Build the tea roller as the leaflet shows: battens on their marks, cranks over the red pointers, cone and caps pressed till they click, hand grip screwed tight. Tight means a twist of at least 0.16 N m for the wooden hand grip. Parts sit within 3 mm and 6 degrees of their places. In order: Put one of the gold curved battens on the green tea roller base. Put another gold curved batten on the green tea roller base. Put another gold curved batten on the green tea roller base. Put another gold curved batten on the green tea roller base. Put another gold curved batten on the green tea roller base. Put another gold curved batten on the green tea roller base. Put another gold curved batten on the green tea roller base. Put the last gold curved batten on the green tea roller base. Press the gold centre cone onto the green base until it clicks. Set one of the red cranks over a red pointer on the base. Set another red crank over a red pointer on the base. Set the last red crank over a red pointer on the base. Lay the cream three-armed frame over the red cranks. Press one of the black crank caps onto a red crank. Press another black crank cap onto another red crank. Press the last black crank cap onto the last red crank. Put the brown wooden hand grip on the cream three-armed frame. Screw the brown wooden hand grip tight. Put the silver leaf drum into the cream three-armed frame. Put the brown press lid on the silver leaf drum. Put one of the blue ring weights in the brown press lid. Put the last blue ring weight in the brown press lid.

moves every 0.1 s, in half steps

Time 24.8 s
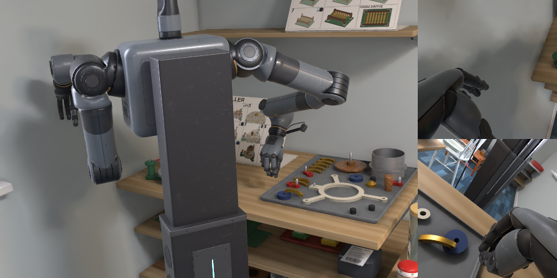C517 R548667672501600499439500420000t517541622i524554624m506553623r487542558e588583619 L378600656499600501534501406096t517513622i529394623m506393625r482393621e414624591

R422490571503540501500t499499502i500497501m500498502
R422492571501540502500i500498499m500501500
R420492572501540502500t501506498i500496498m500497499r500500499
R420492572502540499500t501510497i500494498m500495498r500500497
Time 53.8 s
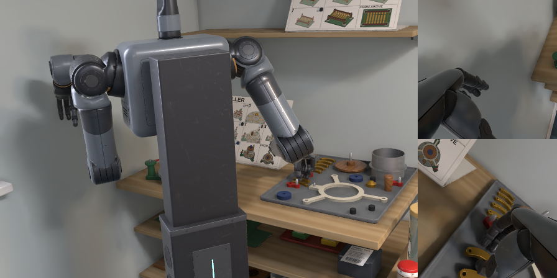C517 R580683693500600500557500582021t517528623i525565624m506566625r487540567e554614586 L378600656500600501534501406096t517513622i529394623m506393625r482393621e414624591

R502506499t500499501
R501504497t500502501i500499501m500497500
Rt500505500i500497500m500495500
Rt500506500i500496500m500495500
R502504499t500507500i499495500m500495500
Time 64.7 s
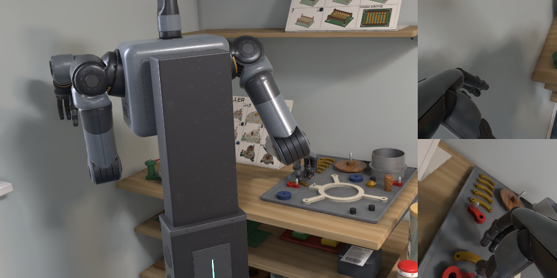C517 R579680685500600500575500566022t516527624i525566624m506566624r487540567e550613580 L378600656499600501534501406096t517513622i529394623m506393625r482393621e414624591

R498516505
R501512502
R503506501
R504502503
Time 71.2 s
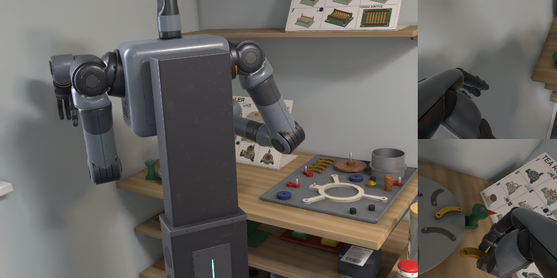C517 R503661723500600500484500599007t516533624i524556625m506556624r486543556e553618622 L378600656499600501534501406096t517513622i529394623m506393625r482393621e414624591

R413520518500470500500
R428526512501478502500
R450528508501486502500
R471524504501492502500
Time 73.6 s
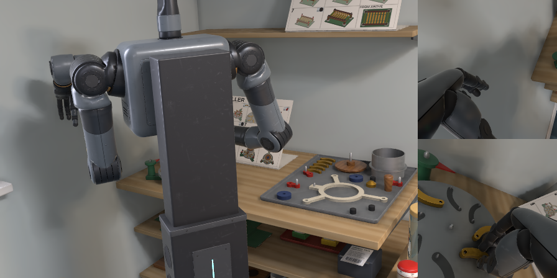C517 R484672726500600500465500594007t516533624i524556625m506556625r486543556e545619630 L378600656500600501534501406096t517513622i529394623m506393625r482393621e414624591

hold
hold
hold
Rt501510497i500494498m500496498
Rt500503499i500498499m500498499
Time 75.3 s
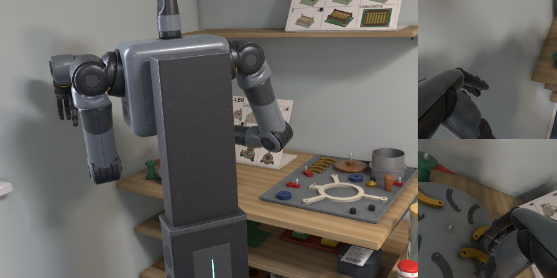C517 R485670726500600500465500594026t517523624i525566625m506566625r487541566e546619630 L378600656500600501534501406096t517513622i529394623m506393625r482393621e414624591

R554462492500506500500t500504500
R578462489500512500500
R592464487498516501500
R597468488498518501500
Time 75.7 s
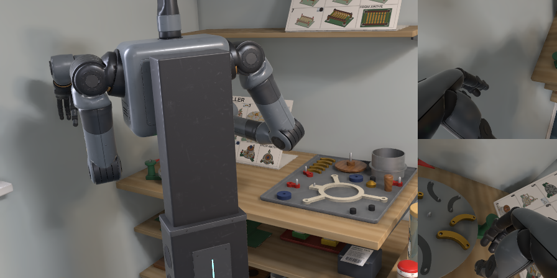C517 R501662724500600500473500596023t517527624i525566625m506566625r487541566e555617624 L378600656500600501534501406096t517513622i529394623m506393625r482393621e414624591

R598470490499520498500
R601472491499520498500
R602474493500522500500
R603476495500522500500
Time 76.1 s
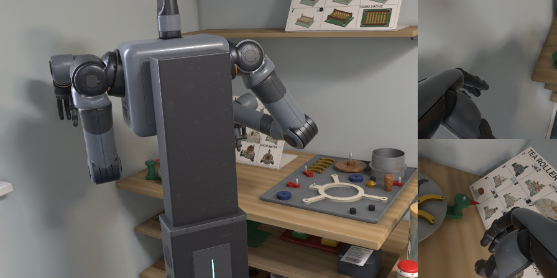C517 R523655722500600500489500599022t517527624i525566625m506566625r487541566e564613615 L378600656500600501534501406096t517513622i529394623m506393625r482393621e414624591

R602478497499522498500
R604478501499524498500
R603480503499524498500e523482484
R603480503499524498500e523482488
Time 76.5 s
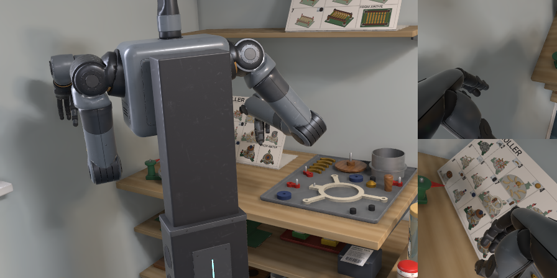C517 R546651721500600500506500600022t517527624i525566625m506566625r487541566e569609610 L378600656500600501534501406096t517513622i529394623m506393625r482393621e414624591

R605480507500524500500
R603482512500524500500
R602484515499526498500
R604484519501526497500
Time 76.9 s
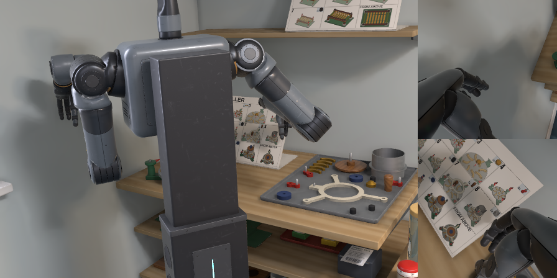C517 R569647723499600499525501597022t517527624i525566625m506566625r487541566e572606610 L378600656500600501534501406096t517513622i529394623m506393625r482393621e414624591

R603486521501526497500
R602488524499526498500
R601488527500524500500
R601492531502524499500e512482541
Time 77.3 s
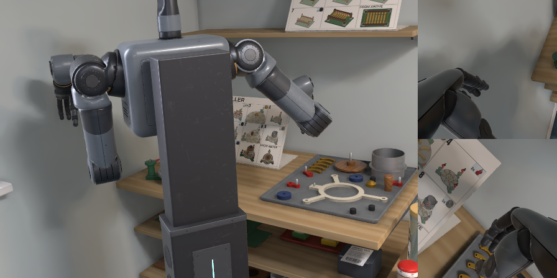C517 R592644728499600499543501590022t517527624i525566625m506566625r487541566e574604617 L378600656499600501534501406096t517513622i529394623m506393625r482393621e414624591

R601496534501524497500
R588502531501520497500
R573506528501516497500
R551514521501512497500
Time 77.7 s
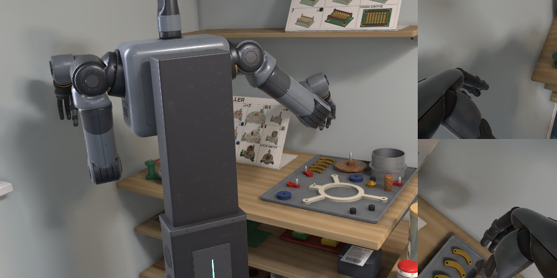C517 R611644735499600499556501583022t517527624i525566625m506566625r487541566e575600627 L378600656499600501534501406096t517513622i529394623m506393625r482393621e414624591

R531518513502506499500
R513512504
R503504501
hold
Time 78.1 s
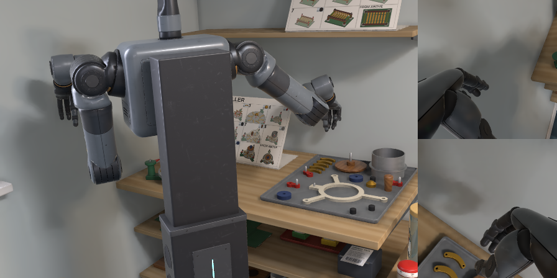C517 R616647737500600500559500581022t517527624i525566625m506566625r487541566e575600631 L378600656499600501534501406096t517513622i529394623m506393625r482393621e414624591

hold
hold
R498508501e500506500 L500508500e500508500
R500520500e501520502 L500522500e500522500
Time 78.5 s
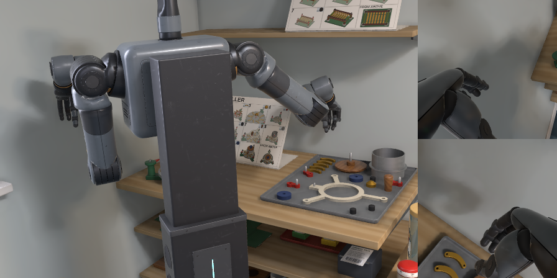C517 R615648737500600500559500581022t517527624i525566625m506566625r487541566e575600630 L378602656499600501534501406096t517513622i529394623m506393625r482393621e414624591

R500534500e500534500 L500534500e500536500
R500546500e498542501 L500546500e502542495
R500552500e496544502 L500552500e506544490
R500546500e498542501 L500546500e504542495
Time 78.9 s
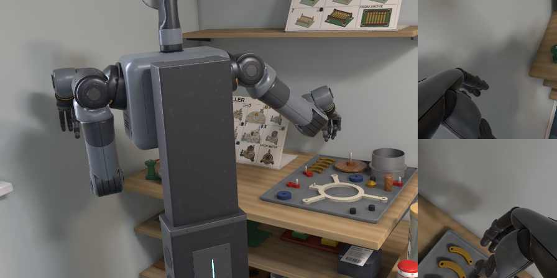C517 R615659737500600500559500581022t517527624i525566625m506566625r487541566e574609631 L378612656500600500534501406096t517513622i529394623m506393625r482393621e415633590

R500538500e500540500 L500540500e500540500
R500540500e500540500 L500540500e500540500
R500540500e500540500 L500540500e500540500
R500540500e500540500 L500540500e500540500
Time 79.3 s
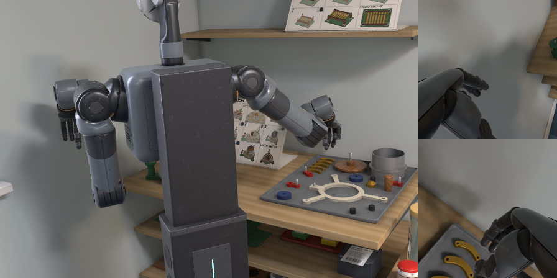C517 R615668737500600500559500581022t517527624i525566625m506566625r487541566e574618631 L378621656499600501534501406096t517513622i529394623m506393625r482393621e415642589

R500536500e500538500 L500538500e498540501
R499538498e500538500 L499538498e498540501
R500536500e502538499 L499536498e497540504
R500528500e504538500 L500528500e494538514
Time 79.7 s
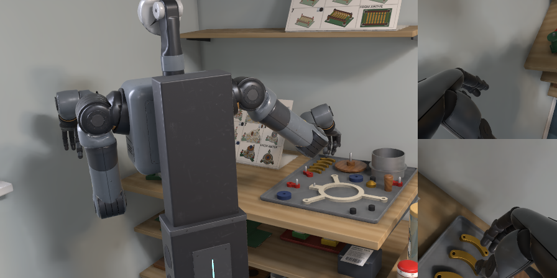C517 R615676737500600500559500581022t517527624i525566625m506566625r487541566e574626631 L378629656500600501534501406096t517513622i529394623m506393625r482393621e415651590

R500512500 Le493522513
hold
L499500498
hold
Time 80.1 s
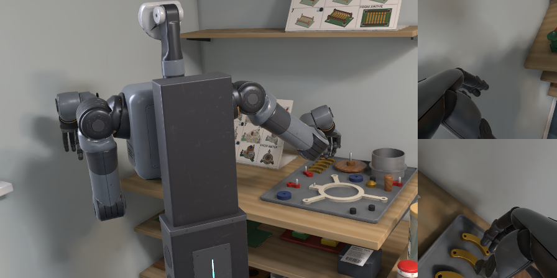C517 R615676737500600500559500581022t517527624i525566625m506566625r487541566e575629630 L378630656499600501534501406096t517513622i529394623m506393625r482393621e414653591

hold
R491506505
R483512506
R483518506499500498500
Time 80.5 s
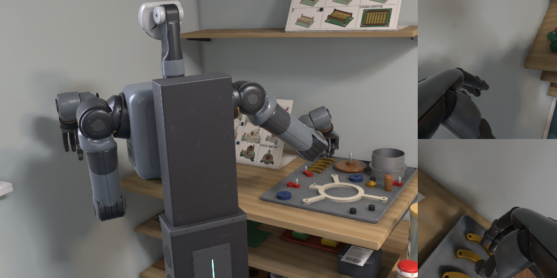C517 R613678738500600500559500581022t517527624i525566625m506566625r487541566e574630631 L378630656499600501534501406096t517513622i529394623m506393625r482393621e414653591

R487520505
R493522504
R498520501
R500516500
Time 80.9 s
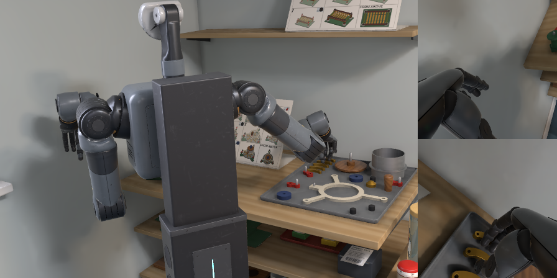C517 R612682739501600500558500581022t517527624i525566625m506565624r487541566e572631632 L378630656499600501534501406096t517513622i529394623m506393625r482393621e414653591

R500514500
hold
Rm500503501
hold
Rm500504501
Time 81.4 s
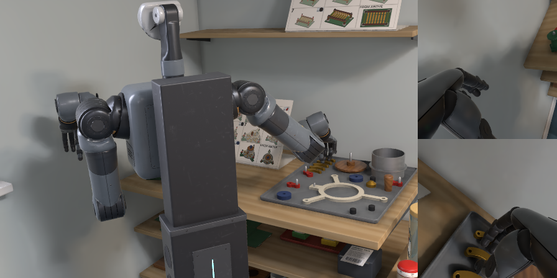C517 R612683738501600500559499581021t517528624i525566625m506564624r487541566e572631632 L378630656500600501534501406096t517513622i529394623m506393625r482393621e414653591

Rt499501500
R502508499m500505502
R502506499t499503500i500497500m500501502
R502504499t500505500i500495500m500497501
Rt500505500i499494500m500496501
Rt500505500i499494500m500495500
R500504500t500506500i499494500m500495500
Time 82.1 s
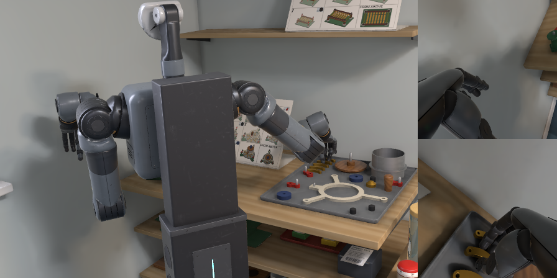C517 R612683738501600500559500581013t517531624i525560625m506560625r487541566e572631632 L378630656500600501534501406096t517513622i529394623m506393625r482393621e414653591

Rt500507500i499494500m500494500
Rt500504499i500498499m500499499
Rt501508497i500497498m500498498
Rt501513496i500496498m500497498r500500497
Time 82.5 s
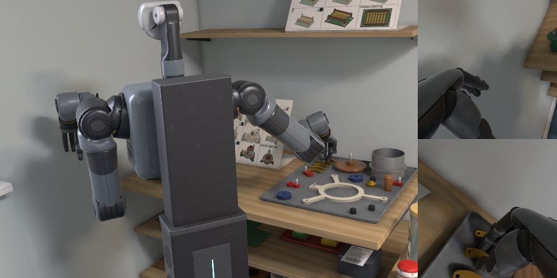C517 R612683738501600500559500581010t516532625i524557625m506558625r487541566e572631632 L378630656500600501534501406096t517513622i529394623m506393625r482393621e414653591

Rt502516495i500494498m500495498
Rt502514496r500500497
Rt502514496i499493498m500494498r500500497
hold
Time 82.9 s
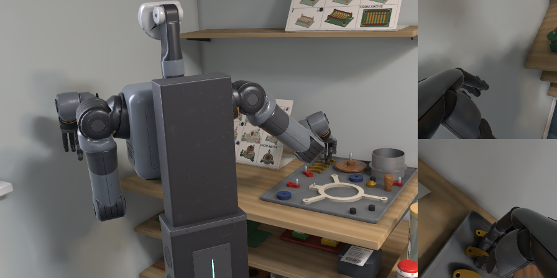C517 R612683738500600500559500581008t517533624i524557625m506557624r487541563e572631632 L378630656500600501534501406096t517513622i529394623m506393625r482393621e414653591

Rm500495498r500500497
hold
Rr500500497
R500502500
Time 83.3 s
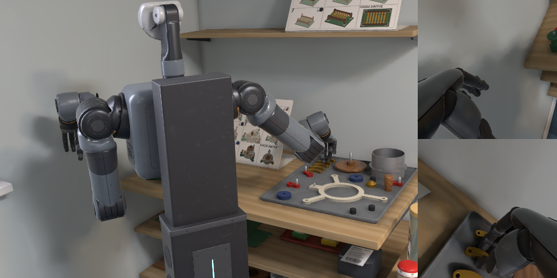C517 R612683738501600500559500581008t517533624i524557625m506557625r487541559e572631632 L378630656500600501534501406096t517513622i529394623m506393625r482393621e414653591

R500486500
R500466500r500501498
R497442499
R489426497500498500500
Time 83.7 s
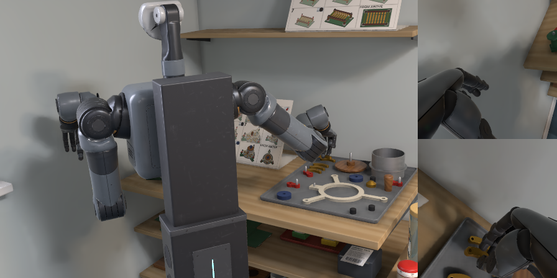C517 R611674738501600500558500581007t517533624i524557625m506557625r487542557e574630631 L378630656499600501534501406096t517513622i529394623m506393625r482393621e414653591

R479412495500496500500
R470404490498492501500
R457406486498484501500
R443410484498476501500
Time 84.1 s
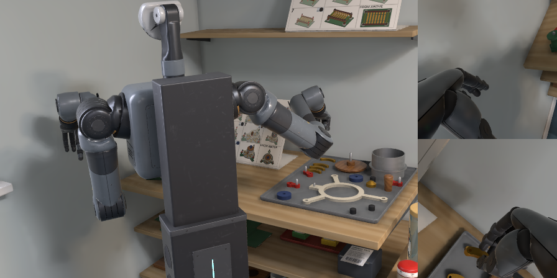C517 R603654736500600500551500586007t517533624i524557625m506557625r487542557e577627628 L378630656499600501534501406096t517513622i529394623m506393625r482393621e414653591

R430420482498468501500e519482481
R420430480498462501500
R411444480498456501500
R404456479498452501500
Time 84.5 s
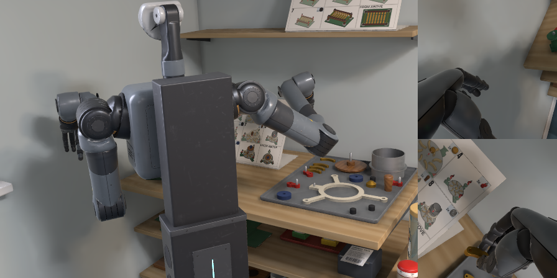C517 R586640732501600500524500597007t517533624i524557625m506557625r487542557e581624624 L378630656499600501534501406096t517513622i529394623m506393625r482393621e414654591

R400464480498448501500
R397474483499444503500
R396482486499442503500
R394490487498442501500
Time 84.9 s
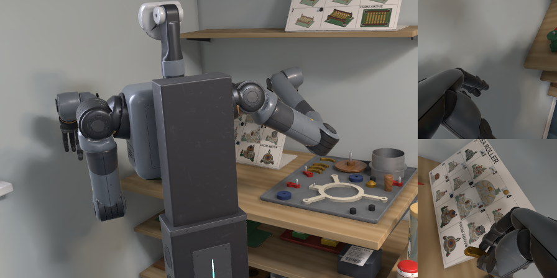C517 R564634729501600500482500598007t517533624i524557625m506557625r487542557e581623624 L378630656499600501534501406096t517513622i529394623m506393625r482393621e414654591

R395496489498440501500
R395502493499440503500
R395508497499442503500
R396510499499442503500
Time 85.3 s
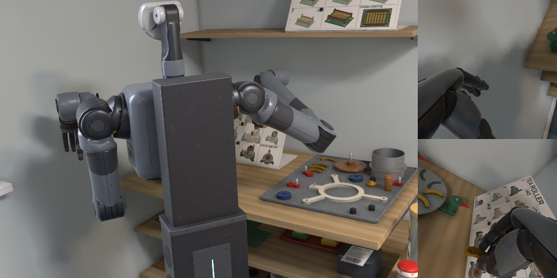C517 R541635727501600499442501581007t517533624i524557625m506557625r487542557e580622630 L378630656499600501534501406096t517513622i529394623m506393625r482393621e414654591

R397514501499440503500
R397518505501440502500
R396522508501442502500
R397526510499442503500
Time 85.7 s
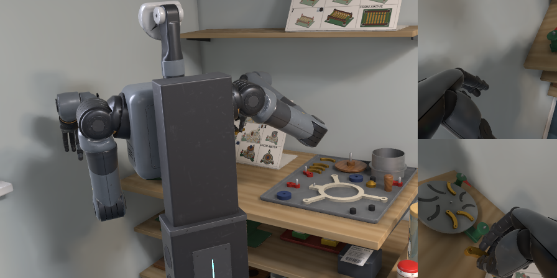C517 R518639729501600499412501548007t517534624i524557625m506557625r487542557e576621642 L378630656499600501534501406096t517513622i529394623m506393625r482393621e414654591

R397528514499442503500
R398530516501444502500
R401534517501446502500
R402536519501448502500
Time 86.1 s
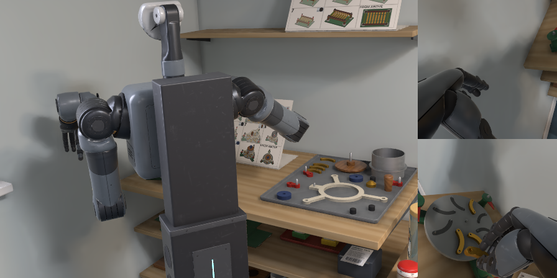C517 R496647732501600499400501507007t517534624i524557625m506557625r487542557e564621657 L378630656499600501534501406096t517513622i529394623m506393625r482393621e414654591

R403538521501448502500
R405542522501450502500
R408546522501454502500
R413548522503458501500
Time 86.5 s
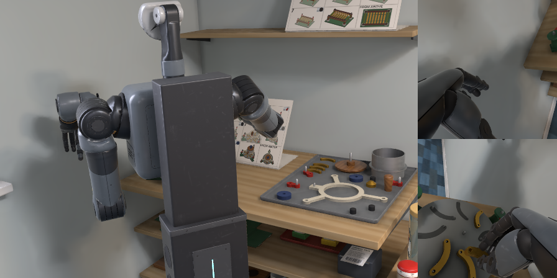C517 R475657737500600499405500470007t517534624i524557625m506557625r487542557e545620671 L378630656499600501534501406096t517513622i529394623m506393625r482393621e414654591

R425548520503464501500
R441548517502472499500
R461542511502484499500
R479534506
